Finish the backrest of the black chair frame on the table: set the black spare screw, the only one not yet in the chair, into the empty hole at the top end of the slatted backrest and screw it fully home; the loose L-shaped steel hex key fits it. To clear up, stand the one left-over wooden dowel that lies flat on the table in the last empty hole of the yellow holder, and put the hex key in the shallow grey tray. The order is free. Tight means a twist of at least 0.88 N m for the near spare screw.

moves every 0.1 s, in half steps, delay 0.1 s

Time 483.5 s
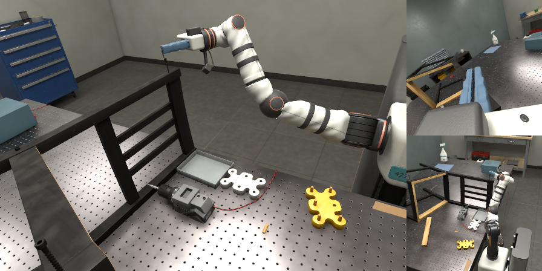C534 R464555450413497450450515585003e547596436

R504504499494482509500
R505506497497500503500
R504504493502506500500
hold
hold
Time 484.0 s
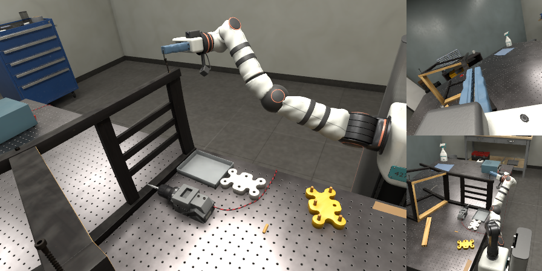C534 R464556450419490443442515580003e547598438

hold
hold
hold
R502502499500502500500
R502502499500506498500
R502502499500508498500
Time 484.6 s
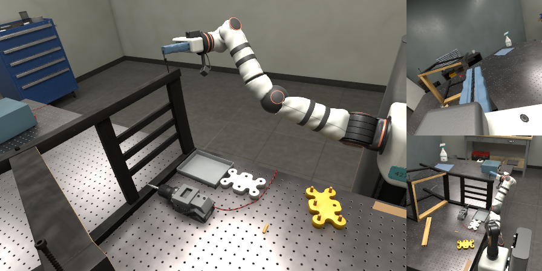C534 R464556450418491444443515581003e546600438

R504502499500506498500
R506502499502506499500
R506502499502506499500
R503504497503506497500
R503502497503504495500
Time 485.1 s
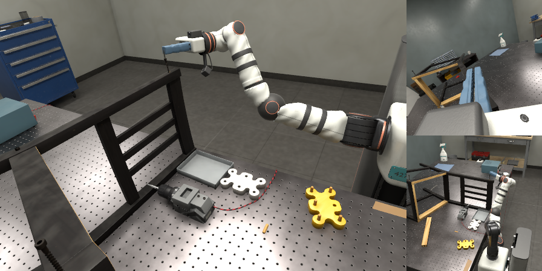C534 R465556450414493449449515585003e544606438

R503502497503502495500
hold
hold
R503504497503504495500
R501504494507506487500
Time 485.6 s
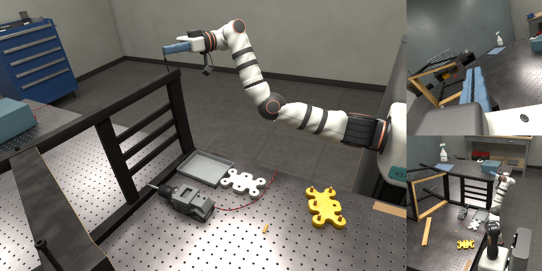C534 R465556450413496451451515586003e544603436

R501506494510508484500
R501506494510514484500
R499508496507532487500
R501506496507550489500
R501506496508560492500
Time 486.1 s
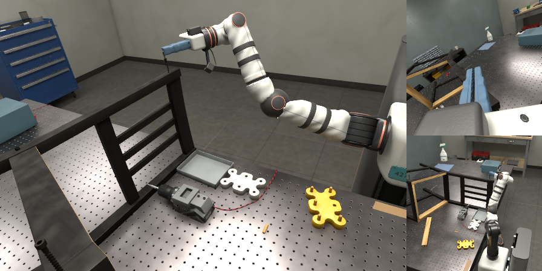C534 R464557450405509469471513595003e543604429

R499506496509570490500
R499508498509578490500
R498508500511582488500
R498508500511582488500
R500508500509572490500
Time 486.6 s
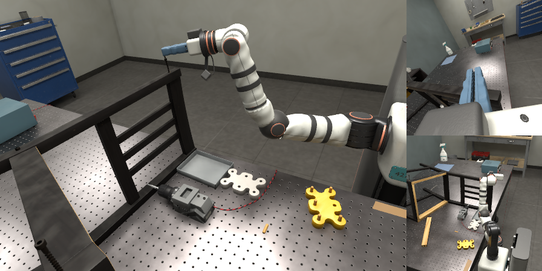C534 R464557450406515529530507595004e542607415

R500508500506562491500
R500506498506544493500
R500506498503508497500
R500504498498482500500
R500504498496478501500
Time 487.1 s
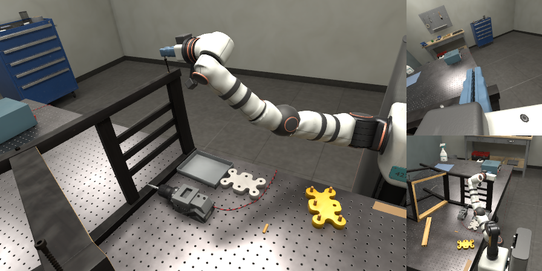C534 R464557450425516564565500576003e545601408

R500504498496480501500
R501504496498484500500
R501504496498486500500
R501504496498488500500
R501504496498490500500
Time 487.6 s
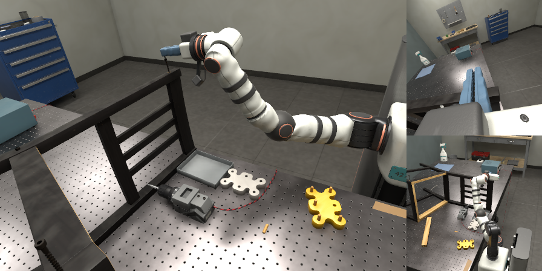C534 R464557450416516551552503585003e543604409

hold
hold
R501496496500496498500
R502490499498488500500
R500492498493460503500
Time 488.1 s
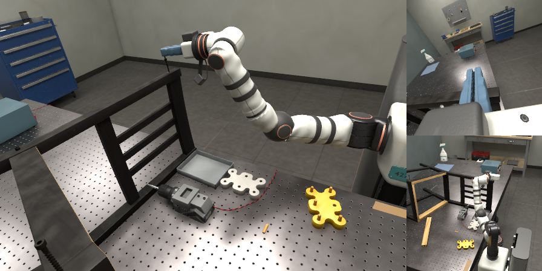C534 R464556450412516545546503589003e543604410

R500496498490430506500
R502496500489410512500
R506494501488404516500
R510494500490422518500
R511494498490448516500
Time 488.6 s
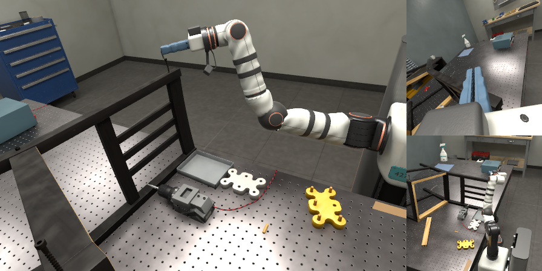C534 R463556450403509477478513597003e543602429

R507498497491464512500
R504498499491468512500
R503500503491468512500
R504500501491470512500
R504504499494486509500
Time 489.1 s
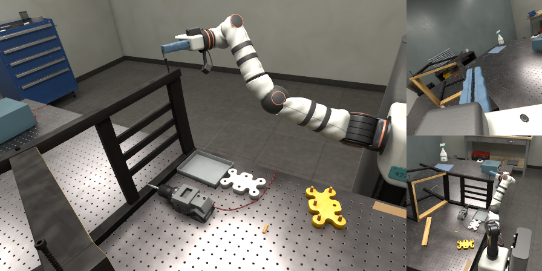C534 R464555451417494444444516581003e549593438

R507504497499502504500
R504504493
hold
hold
hold
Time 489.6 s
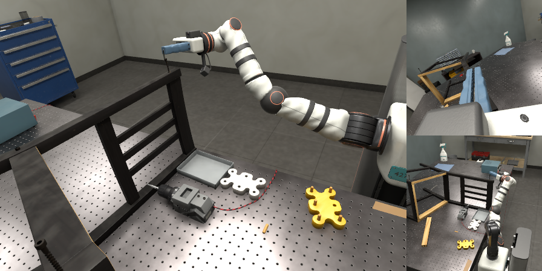C534 R465556450418491443442515580003e546598438

hold
hold
R502502499500502500500
R504502499500506500500
R504502499502508500500
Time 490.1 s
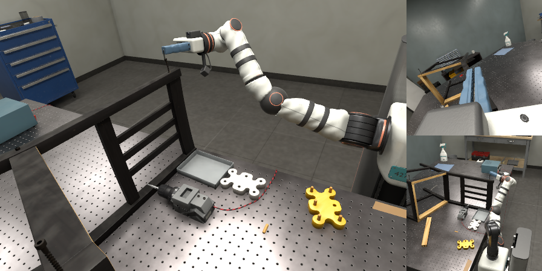C534 R465556451417491445444515581003e545602438

R504502499502506499500
R504502499502506499500
R504502499502506499500
R503502497503506495500
R503502497503504495500
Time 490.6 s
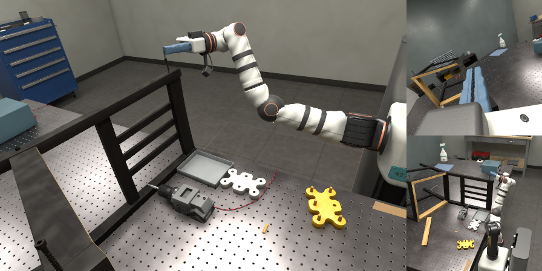C534 R465556451414494450449515585003e544606439

R503502497503502497500
hold
hold
R501504496504502493500
R499504496507506487500
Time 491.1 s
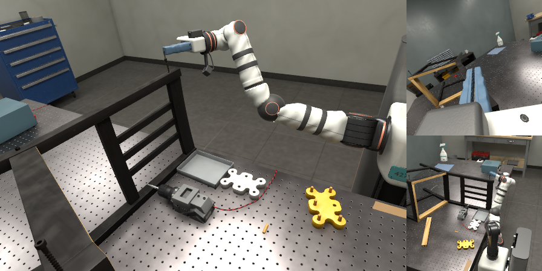C534 R465557450413497451451514586003e545603436

R499506494509510486500
R499506496509516486500
R499506496508532485500
R499506498507548489500
R499506496508556492500
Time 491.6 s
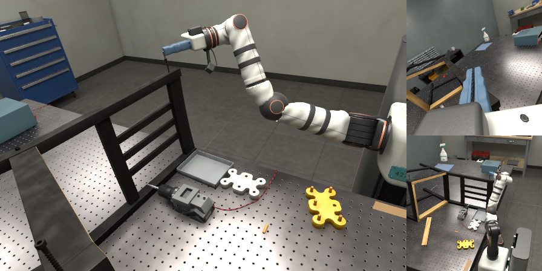C534 R464557450405509469470513595003e544600430

R499506498508568492500
R499508498509578490500
R498508500509582490500
R498508500509582488500
R498508500509574490500
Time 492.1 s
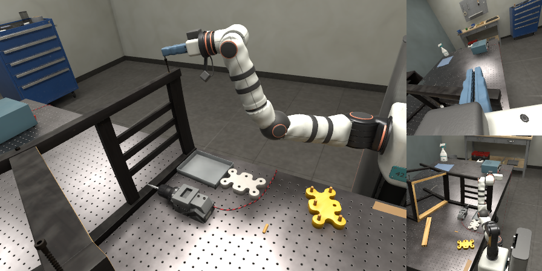C534 R464557450407515535536506593004e542607416

R500508500508566492500
R500506500506548493500
R500506498501508496500
R502504499498480500500
R502504499498478501500
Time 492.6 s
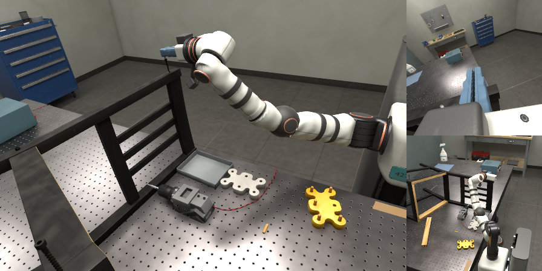C534 R464557450423516562563500578003e545601408

R502504499498482501500
R500504498498484500500
R500504498498486500500
R502504499498486500500
R501502496498488500500
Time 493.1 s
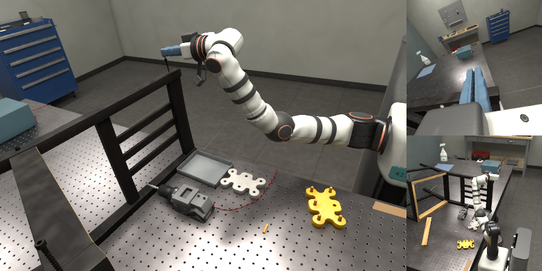C534 R464557450415516550551502586003e543605409

hold
hold
R503496497498496500500
R502490499498488500500
R500492500493460503500
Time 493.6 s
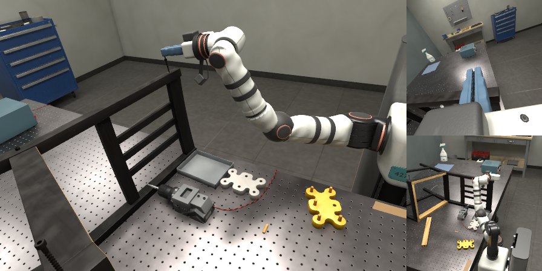C534 R464557450412516545546503589003e543605410

R500496498490430506500
R502496500489412512500
R506494501488406516500
R510494500490422516500
R510494500490448516500
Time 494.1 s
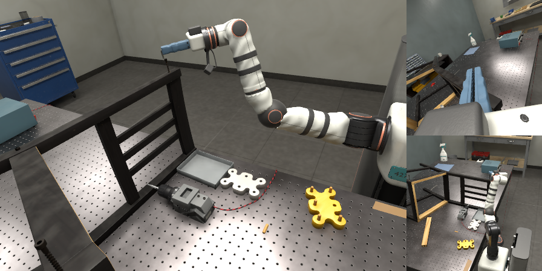C534 R464556450403509477478513597003e543604426

R507496497491462514500
R504500499491466514500
R503500503491468512500
R503502503491472510500
R504504499494486507500
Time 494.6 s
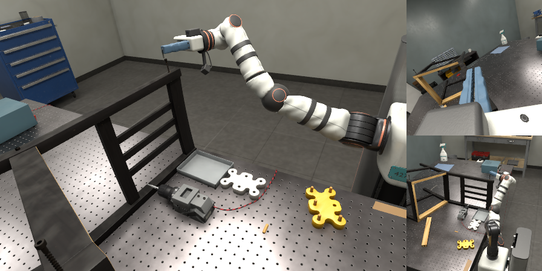C534 R464555451419492442441516580003e549593438

R507504497499502504500
hold
R503500495
hold
hold
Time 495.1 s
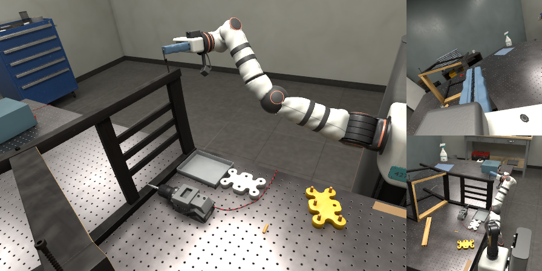C534 R465556451419491443442515580003e547598438

R502504499500504500500
R503504497500506500500
R503502497500506498500
R505502497502506499500
R507502497502506499500
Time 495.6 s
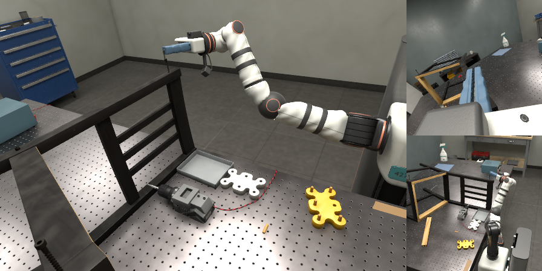C534 R465556451416491446446515583003e545604439

R504502499502506499500
R502504499503504497500
R503502497503504495500
R503502497503504495500
hold
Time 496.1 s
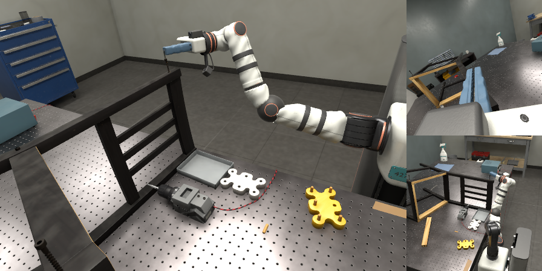C534 R465557450413495451450514586003e544606439

hold
R501504496504502493500
R499504496507506487500
R499506494509510486500
R499506494509514486500
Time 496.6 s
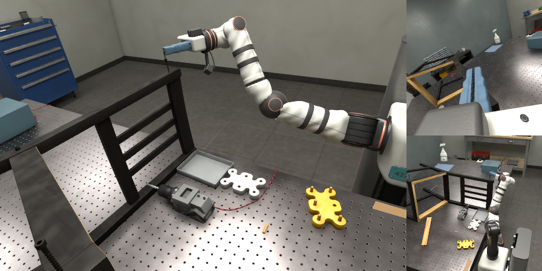C534 R465557450411503455456514589003e545600434

R499508496508530485500
R499506496507548489500
R499506496508556492500
R499506498508566492500
R499508498509578490500
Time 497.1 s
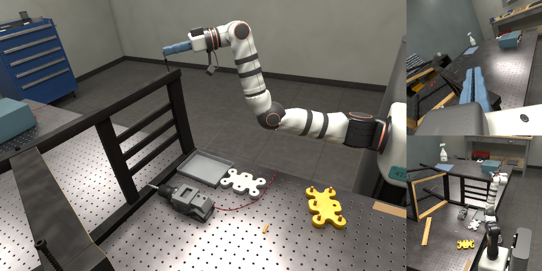C534 R465557450401512490492511599003e542607428

R496508499509584490500
R498508500509582488500
R498508500509574490500
R500508500508566492500
R500506498508546494500
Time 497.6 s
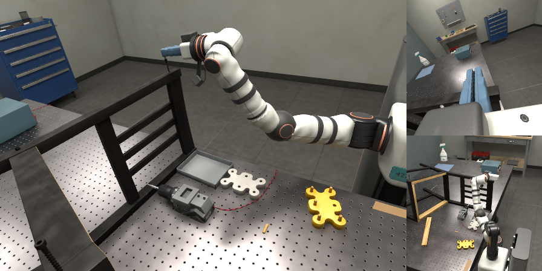C534 R464557450420517558559502581004e543604409

R500506498503510497500
R502504499496482499500
R502504499496476501500
R502504499498480501500
R500504498498484500500
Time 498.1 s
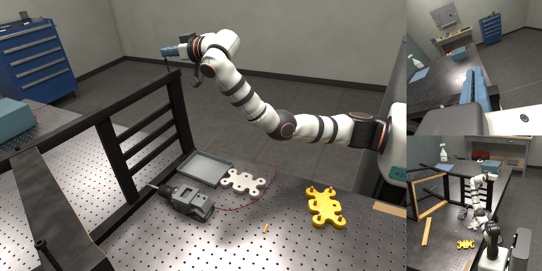C534 R464557450419516557558502581003e544603408

R500504498498486500500
R501504496498488500500
R501502496498490500500
hold
hold
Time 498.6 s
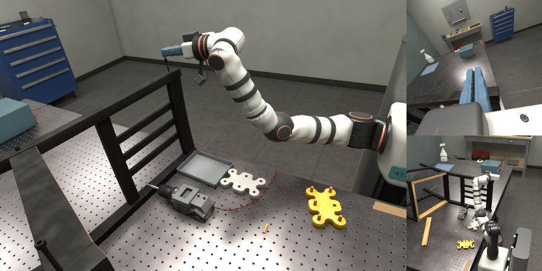C534 R464557450413516547548504588003e543605410

R503496497500496500500
R502490499498488500500
R500490498493460503500
R500496498490430508500
R501496502489410512500
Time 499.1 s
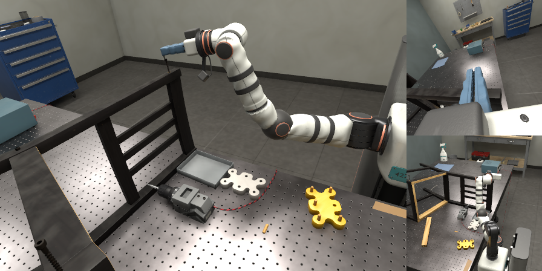C534 R464556449403515519521508597003e542606417

R505494503491404514500
R510494500492424517500
R511496498490450516500
R507498497491462514500
R504500501491464514500
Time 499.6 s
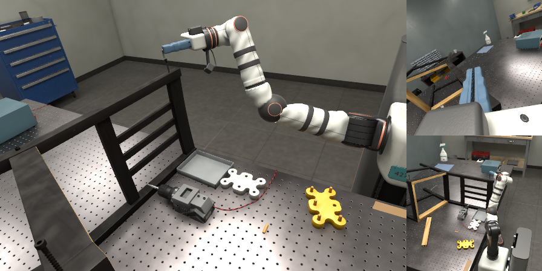C534 R464555450409501458458514590003e544601433

R503500505489466514500
R503502503491472512500
R504504499494488507500
R505504495500502502500
R506502493
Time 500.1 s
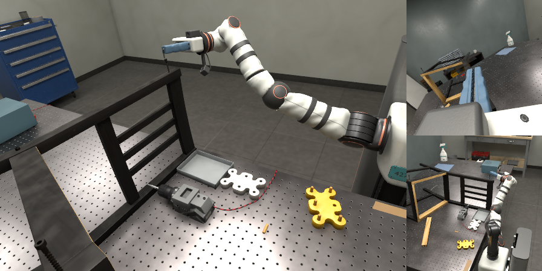C534 R465556451419490442441515580003e547598438

hold
hold
hold
R500504498500504500500
R501506496500506500500
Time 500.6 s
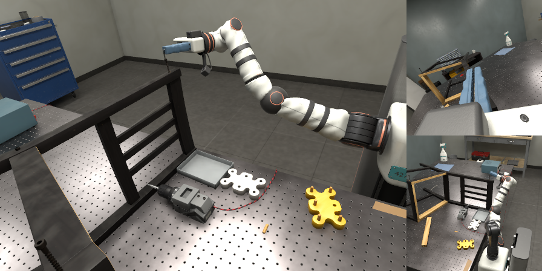C534 R465556451418490443442515580003e546599438

R503504497502506500500
R504502499502506499500
R504502499503506497500
R504502499503506497500
R505504497503506495500
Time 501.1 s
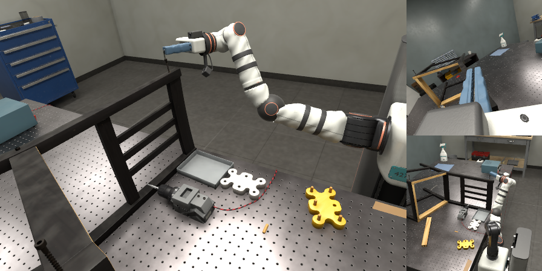C534 R465556451414492449448514584003e544607440

R503504497503504495500
R503504497503502497500
R502502499
R502502499500500498500
hold
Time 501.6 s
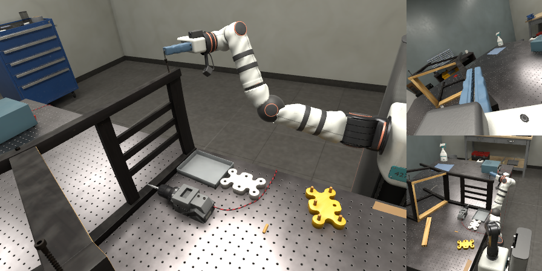C534 R465557451413495451450514586003e544606438

hold
R501504496504504493500
R499506496507506487500
R499506494510508484500
R499508494510516484500
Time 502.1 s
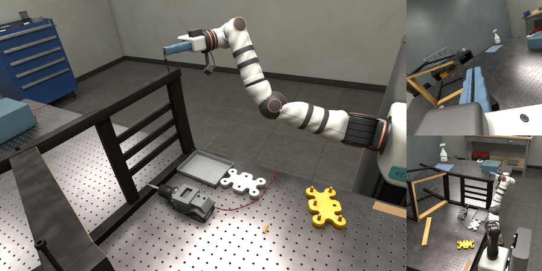C534 R465557450411503454455514588003e545599434

R499508496507532487500
R499508496507546489500
R499506496509556490500
R497508495509568490500
R497508497509578490500
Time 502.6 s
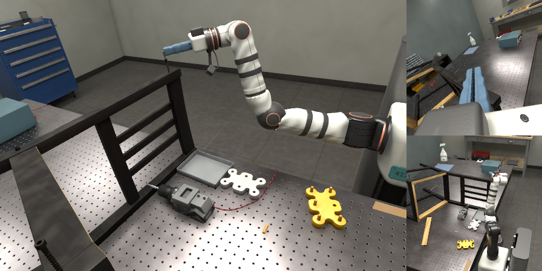C534 R465557450401512498499511599003e541608425

R497510497509582490500
R499510498511582488500
R498508500509574488500
R498508500508568492500
R500506498507548496500
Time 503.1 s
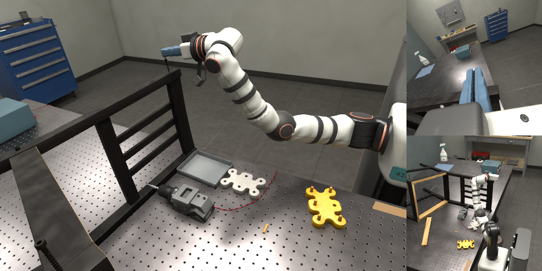C534 R465557450420517558559502581004e543604409

R500506498502508499500
R500504498498480500500
R500504498496476499500
R500504498498480501500
R500504498498484501500
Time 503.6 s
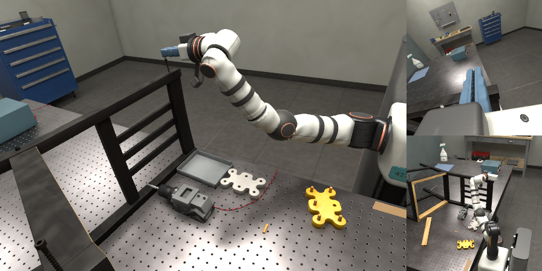C534 R465557450419516556557502582003e544604408

R500504498498486500500
R500504498498486500500
R501502496498490500500
R501502496500494500500
R501502496500498500500
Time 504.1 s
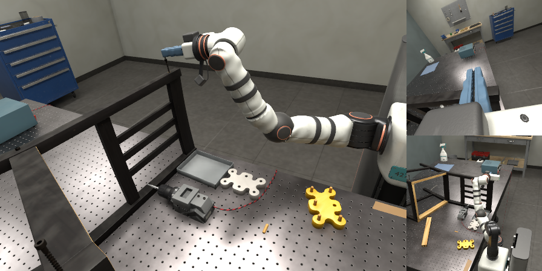C534 R465557450413516547548503588003e543606410

hold
hold
R501496496500496498500
R500490498498488500500
R500490500493460504500
R500494500490430508500
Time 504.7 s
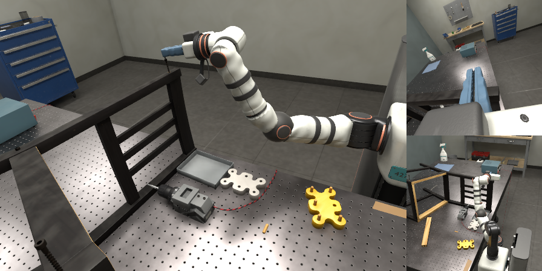C534 R464557450410517540541504591003e543605413

R502496500489412512500
R506494501490404516500
R510492502490422516500
R510494500490448516500
R507498496491462514500
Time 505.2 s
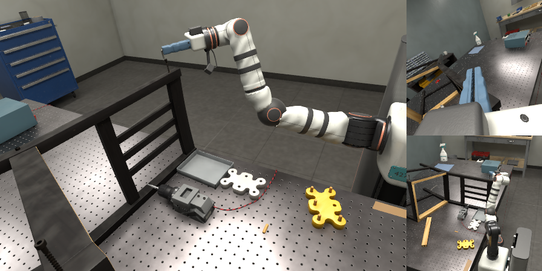C534 R464556450406505467468514594003e544602432

R502500500491466512500
R501500504491466512500
R506500501491472512500
R506504499494490507500
R505504495499502504500
